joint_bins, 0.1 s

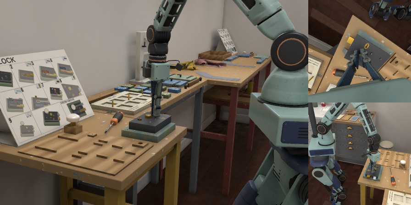R joints 18 38 -26 109 26 39 98, 393 -291 67, 0 0 -100, -38 93 0, 8. Torso joints 387. Base. Camera 410 1008 429, -1 -97 -25, -100 0 4

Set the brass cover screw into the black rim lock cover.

121 130 120 129 135 130 153 13 128 128 128 128
